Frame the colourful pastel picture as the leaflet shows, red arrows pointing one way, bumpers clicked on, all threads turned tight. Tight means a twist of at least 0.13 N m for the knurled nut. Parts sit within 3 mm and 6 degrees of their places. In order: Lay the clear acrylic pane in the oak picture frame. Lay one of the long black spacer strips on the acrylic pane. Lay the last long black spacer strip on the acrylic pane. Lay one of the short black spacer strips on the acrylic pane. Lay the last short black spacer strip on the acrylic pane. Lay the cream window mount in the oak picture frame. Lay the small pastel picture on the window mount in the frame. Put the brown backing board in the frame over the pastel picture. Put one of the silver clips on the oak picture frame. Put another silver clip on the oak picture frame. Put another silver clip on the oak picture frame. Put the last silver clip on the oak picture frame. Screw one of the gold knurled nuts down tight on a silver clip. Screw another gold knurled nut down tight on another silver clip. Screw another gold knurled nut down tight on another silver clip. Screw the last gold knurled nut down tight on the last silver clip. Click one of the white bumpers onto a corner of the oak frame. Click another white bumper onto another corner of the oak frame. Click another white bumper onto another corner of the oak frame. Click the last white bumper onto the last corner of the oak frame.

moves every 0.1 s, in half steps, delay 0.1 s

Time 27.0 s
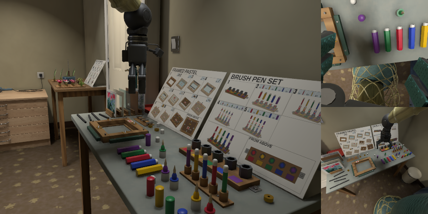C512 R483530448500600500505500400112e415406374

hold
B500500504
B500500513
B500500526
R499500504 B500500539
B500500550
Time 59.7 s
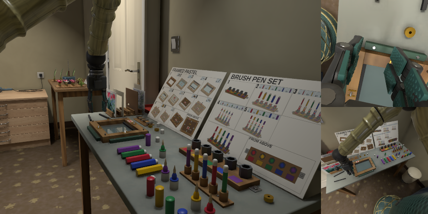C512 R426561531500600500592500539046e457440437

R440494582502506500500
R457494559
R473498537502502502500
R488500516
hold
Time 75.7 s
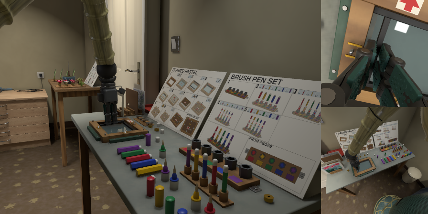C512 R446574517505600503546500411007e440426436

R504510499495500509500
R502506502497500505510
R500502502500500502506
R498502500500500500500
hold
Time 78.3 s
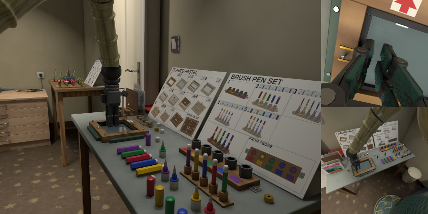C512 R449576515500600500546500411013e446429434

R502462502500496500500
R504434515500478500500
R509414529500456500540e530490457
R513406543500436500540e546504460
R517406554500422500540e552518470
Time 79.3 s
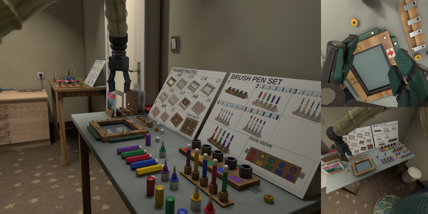C512 R455536538500600500600500495060e461436428

R508456588500426500500e507560556
R504472564500446500500
R500484540502468500500
R497494521502484500500
hold
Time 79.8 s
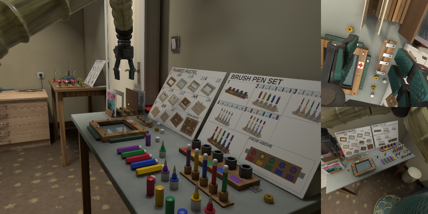C512 R457527556500600500589500545060e461446438

hold
hold
R494510511500500500462
R486524525
R475546544
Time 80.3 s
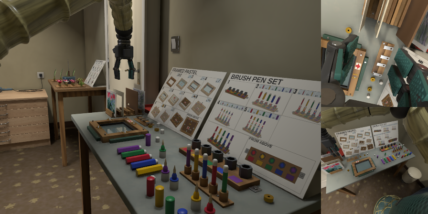C512 R456529558500600500588500547055e460448441

R466560554
R476566538e486542543
R489562518e500534524
R499550504e506524511
R498538502e505516505
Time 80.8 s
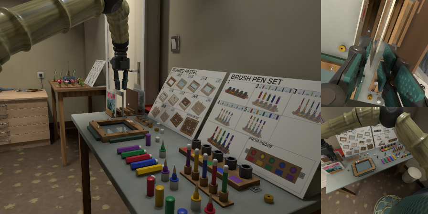C512 R450545567500600500589500547022e457458451

R496522503
hold
R500498498
R500498498500500500478
hold
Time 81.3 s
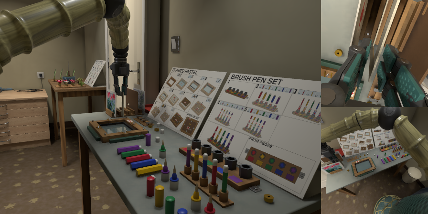C512 R450549567500600500588500547022e457459451

hold
hold
hold
hold
R500482500
R500462498
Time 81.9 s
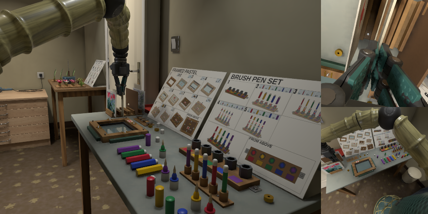C512 R450548567500600500589500547002e457458451

R503444493
R509440482
R528458449e530464447
R547482414e554462419
R558492394e562462403
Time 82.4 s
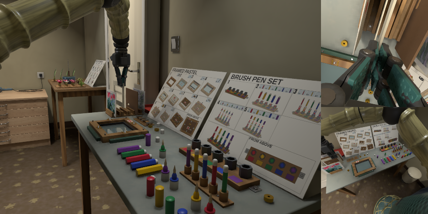C512 R454536559500600500589499547002e462449439

R559494389e557466400
R558496390e553470399
R553498388500500498500e547472397
R535504385504500489500e526454393
R510510381510500476500e497432393
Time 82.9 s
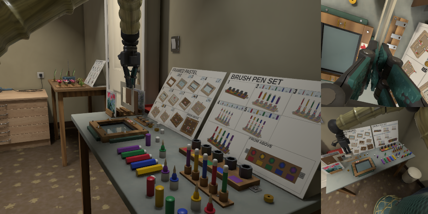C512 R469535528502600502589497546002e475438410

R481514381517500465500e467412404
R464516386520500460500e435400423
R461518393520500460500e414400445
R464516402517502465500e407414464
R475512429512502476500
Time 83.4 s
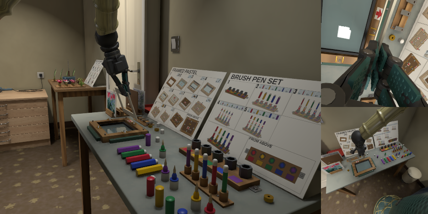C512 R463540497535592519581460543002e457413391

R485508458506500485500
R493506481501500494500
hold
R498498502500500500500
hold
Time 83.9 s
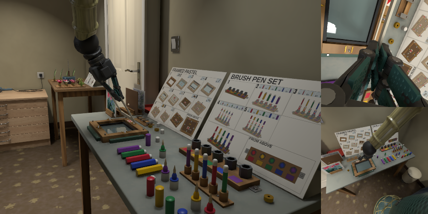C512 R459541489544587523577451540002e450409390

R500502502
R504514501502498500500
R508526501504498501500
R510532500505496503500
R510530500505496503500
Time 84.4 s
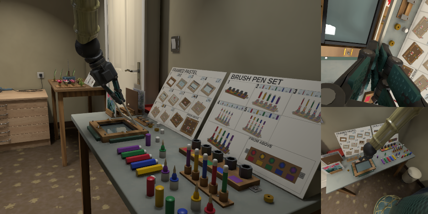C512 R461546490542587526577450541002e453410392

R508520497
R503508495
R498504500498502498500
R497506505495504497500e494504523
R497508509495504497500
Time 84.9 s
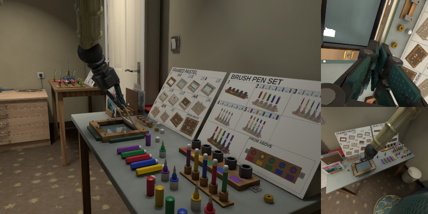C512 R462550489543587525577450540002e454412394

R497508509496502499519
R499504504
hold
hold
R498502500
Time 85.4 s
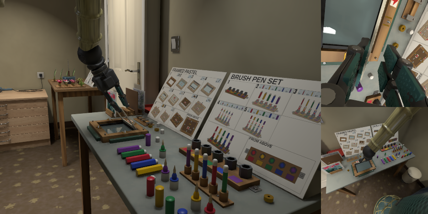C512 R462551490543587523577451541025e453412397

R489510496
R480518491
R473524486
R469528483
R469530483e496506523
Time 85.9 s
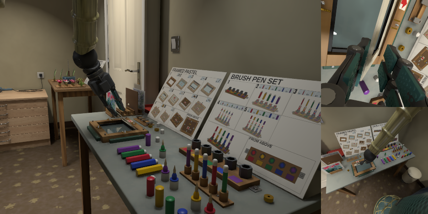C512 R456556488544587523577451541025e451413401

R469532485e500512526
R476538488e503516530
R480542489e505520534
R487540492e509520531
R493532497e510520525
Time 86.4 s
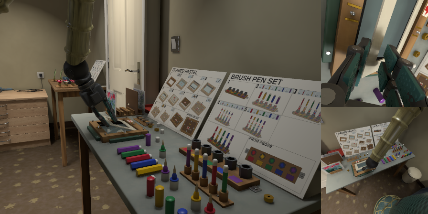C512 R450567485544587523577451541025e452417409

R496522499
R498512498
R495504497
R491500495
R489500496
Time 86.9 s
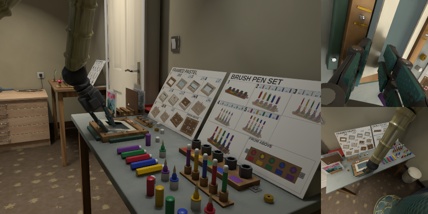C512 R449570484544587523577451541025e453419412

R491498495
R493498497
hold
R500500500
hold
R500498500
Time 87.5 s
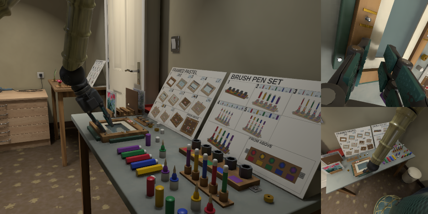C512 R447570483543587523577451541025e452418412

R500484500
R501464504
R505438521497502505500e487470457
R511418545494502511535e500476447
R517412568492500515500e523494452
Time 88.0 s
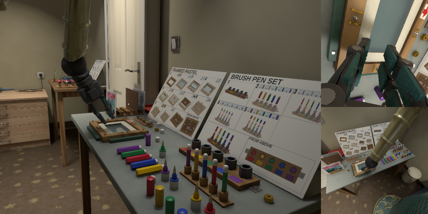C512 R449557488540589521579455541025e450413403

R519416582491500520500e544518469
R515424593489500522500e552536494
R510432602489500522500e548546521
R503446607489500520500e536552549
R494458614489500520500e525556571
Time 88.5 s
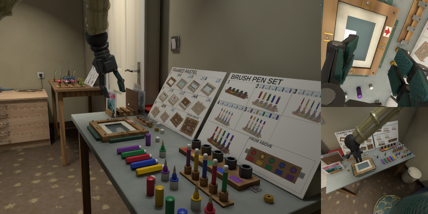C512 R452536514522597512586475544060e462422404

R486468620489500520500e513558585
R484474620491500520500e502560593
R484476614491500518500e495560594
R484478604492498515500e488558589
R486486577496500511500e486546567
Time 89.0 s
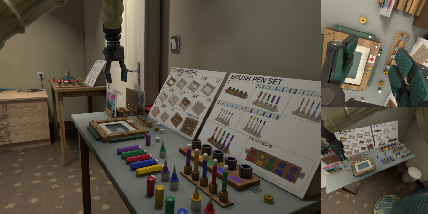C512 R449528545503600502588496546060e462438429

R491494548497500507500e489530544
R498498523
hold
R498502500
hold
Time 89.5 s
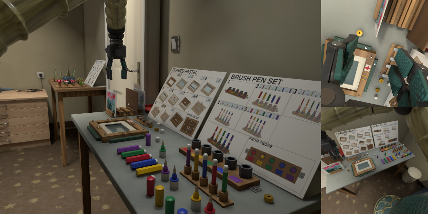C512 R448527551500600500589500547060e461442435

R498502502500500500462
R492510511
R483524523
R474544541
R470560551
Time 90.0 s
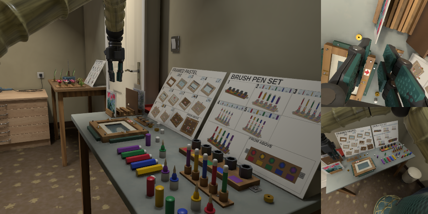C512 R445532557500600500588500547022e458446441

R476566538e489542544
R487562520
R497550505
R498538500
R496522501
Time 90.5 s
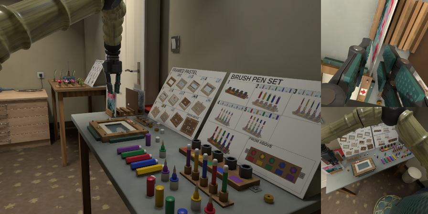C512 R441548562500600500589500547022e457454449

hold
hold
R500498500500500500478
R500500500
hold
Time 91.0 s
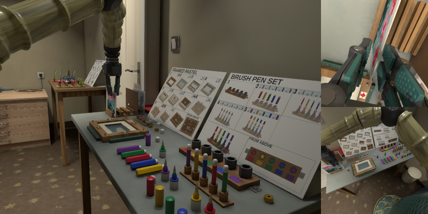C512 R441549563500600500588500547006e457454449

hold
hold
hold
R500484500
R500466500
R495446497
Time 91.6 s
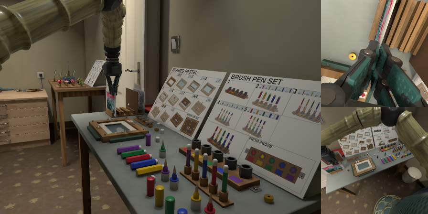C512 R441546562501600500589500547001e456453448

R491438493500504500500e495474483
R480452479502520498500
R476480461503540495500
R489494455503566491500
R509502454500584488500e454438481
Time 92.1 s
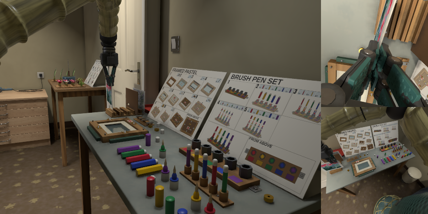C512 R437536556504600502597496525001e451439442

R517506455498590486500e447446488
R519506452496592486500e439450496
R519504452494594487500e438460504
R519502452492594487500e443470509
R519506452488592488500e447480512
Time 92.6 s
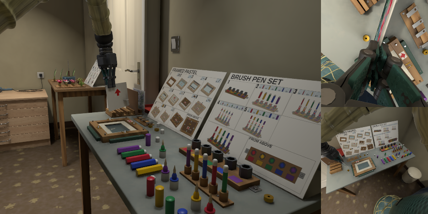C512 R442537543513599491580484442001e435427441

R517506453486592490500e456488515
R515504453487592494500e468496513
R515504453485592496500e481500509
R515506453484594499500e495502507
R515506455484594501500e506502499
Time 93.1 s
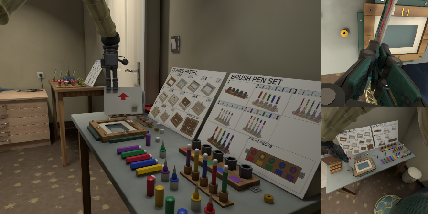C512 R446539530501595470505470405001e428425443

R515504455486592504500e517500489
R515504455487592506500e523496480
R516504457487590508500e528492473
R514506459489582510500e529488467
R511502470493562507500e524488470
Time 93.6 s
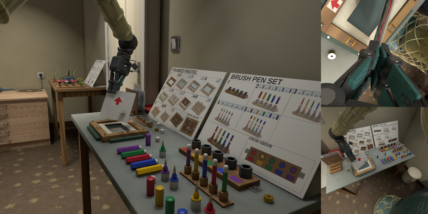C512 R450540518469591471433458439001e434423438

R507500481497540505500
R501500492498518502500
R500502498
R502500500500500500500
hold
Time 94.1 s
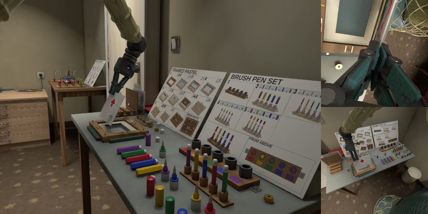C512 R451541514459589479421454459001e436422435

R500502500
R494514499498498498500
R488526498496498499500
R488532498495498497500
R489530498495498497500
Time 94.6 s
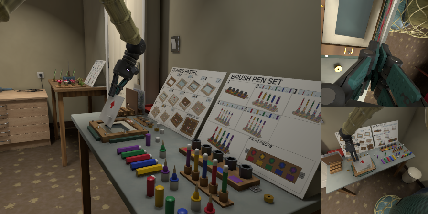C512 R450545514460589477421454459001e435424438

R490520502
R493508505
R498506500502500502500
R501506494505502503500
R503504491507504503500
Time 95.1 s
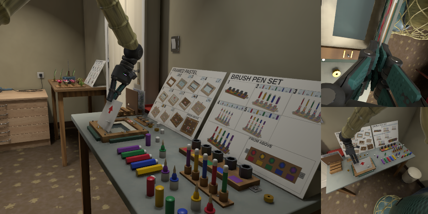C512 R448549514461589476422454459001e435425439

R503502491505502503524
hold
R500500500500500500500
R500500500
R502500500
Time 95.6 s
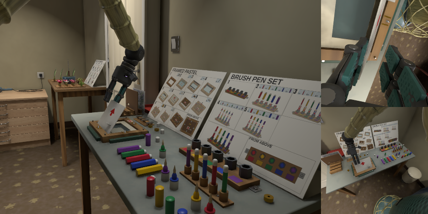C512 R449550513459589479422454458030e437424437

R507506503
R515516508500500498500
R527524514
R533530519
R535534519
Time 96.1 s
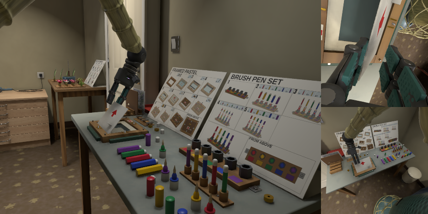C512 R453554515460589479421454459030e440429440

R531538517e527538520
R525544514e527538518
R520546511
R513542508
R505534503
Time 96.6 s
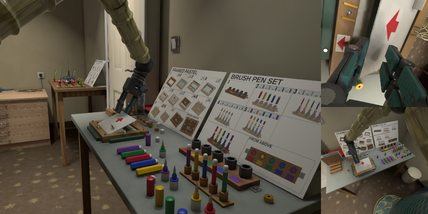C512 R461565519459589479421454459030e446439446

R502520500
R502510500
R505506503
R507502505
R509500505
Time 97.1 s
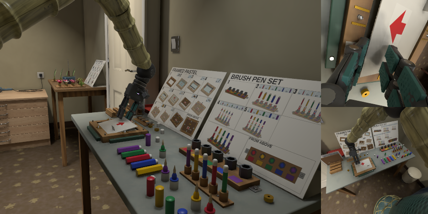C512 R462570519460589479421454459029e447442447

R509498505
hold
hold
R500500500
hold
R500496500
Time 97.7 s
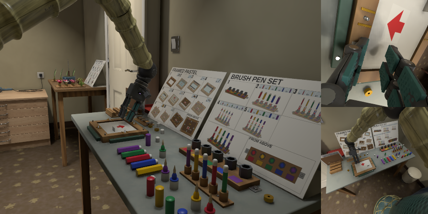C512 R464569520460589479421454459030e447442447

R500484500
R500468502500498500500
R503452508502482498500
R506446515503462495530
R508450523505442493500e477492510
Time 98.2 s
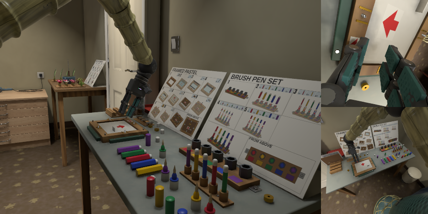C512 R464561521463590476425456450030e444439447

R508458527507430493500e478498514
R509464531509424493500e476496514
R509464533509422494500e479492507
R511464531510422496500e484490501
R511464533512424496500e489486494
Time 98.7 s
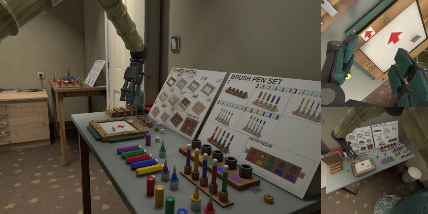C512 R467550529490594467473465410060e439437449

R510466535512424498500e496486488
R508466535512422500500e503486483
R508468537512424502500e513488480
R510468539511422504500
R509470541511418508500
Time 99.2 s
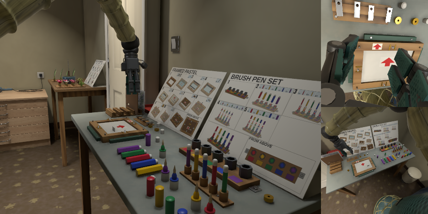C512 R470540539511597478542476413060e441434445

R509470545512414510500
R509470547510412511500e551520480
R508472551508410511500e556532485
R506476554504410514500e554544496
R506478554502410514500e550554506
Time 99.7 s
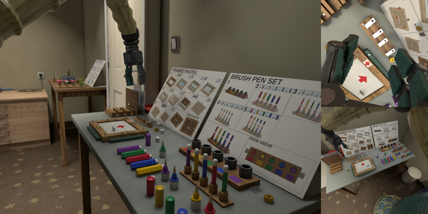C512 R473532552512599497596488474060e454441441

R508480549500412514500
R507482545500420512500
R504486536500442510500
R499492522499464506500
R500498510498482502500
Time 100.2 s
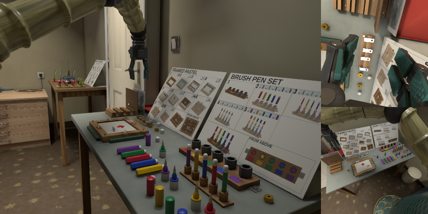C512 R475527564501600501591499542060e460454446

R496500503500494500500
R496500501
hold
R498502502500502500462
R492512511
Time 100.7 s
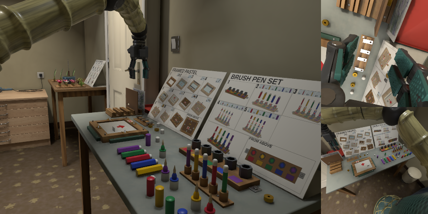C512 R474527565500600500588499547060e459454447

R484524525500500500500
R474544543e482540541
R468560552e476552550
R476566538e484548541
R489560518
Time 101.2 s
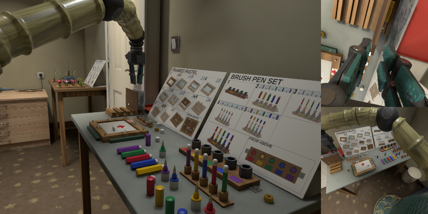C512 R468538575500600500589500546022e455465457

R495550505
R496540501
R498522502
hold
hold
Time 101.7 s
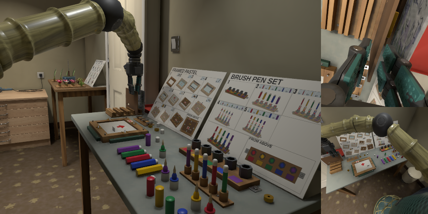C512 R467549576500600500589500546022e455469459

R500500498500500500478
hold
hold
R500498500
hold
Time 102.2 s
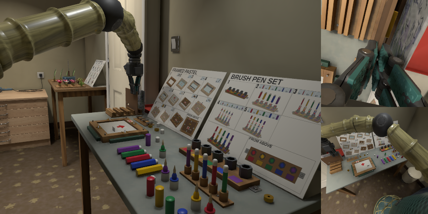C512 R467549576500600500589500546004e455469459

hold
R500482500
R500462500
R500440498
R500426498
R500408500e487472494
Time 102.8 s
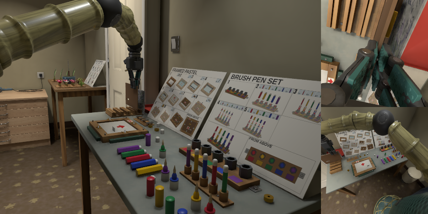C512 R468537576500600500589500546004e453464458

R498394500e483470495
R489388496e479460493
R476392488e479452485
R440430469e490436465
R407474450e499426445
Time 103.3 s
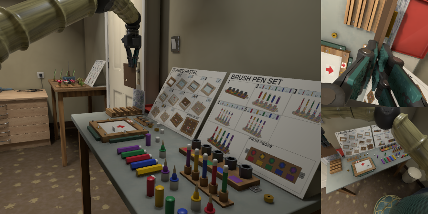C512 R461511573501600501589499546004e449451453

R391494440e499428443
R391498438e494436448
R405506436500508500500e492440451
R425512437500522500500
R459518444501554496500
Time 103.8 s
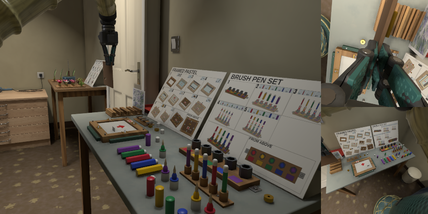C512 R434511556502600501592497539004e446432438

R493524453502582489500
R512528458500594486500e441450485
R521530456498596486500e439462496
R527532455496596486500e436468504
R525530454494596487500e435478514
